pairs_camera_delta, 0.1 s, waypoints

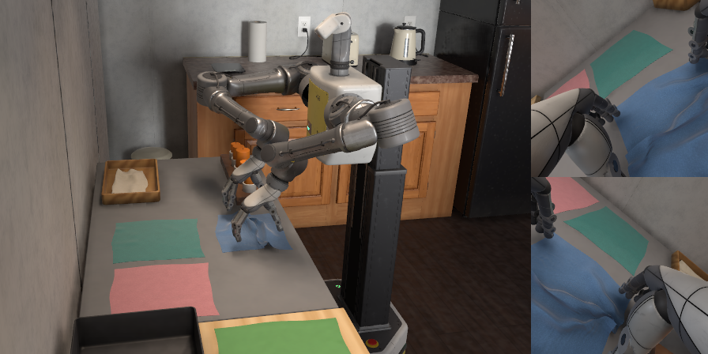R -56 80 1919, 9 91 40, -97 17 -16, 104, tips 9 -10 133, 25 113 135, 7 113 135, -12 113 131. L -20 153 1743, 10 91 40, 97 -17 15, 104, tips 9 10 133, 25 -112 135, 6 -112 136, -11 -113 131. Base. Camera 853, 3 -93 -38

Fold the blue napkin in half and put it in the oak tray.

R: position x=+3 y=+0 z=+1 rotation rx=+0.3 ry=+0.4 rz=-1.1 thumb thumb_x=+0 thumb_y=+0 thumb_z=+0 index index_x=+0 index_y=+0 index_z=+0 middle middle_x=+0 middle_y=+0 middle_z=+0 ring ring_x=+0 ring_y=+0 ring_z=+0 | L: position x=+1 y=+1 z=+1 rotation rx=+0.0 ry=+0.2 rz=-0.5 thumb thumb_x=+0 thumb_y=+0 thumb_z=+0 index index_x=+0 index_y=-1 index_z=+0 middle middle_x=+0 middle_y=+0 middle_z=+0 ring ring_x=+0 ring_y=+0 ring_z=+0 | base forward=+0 left=+0 turn_left=+0.0
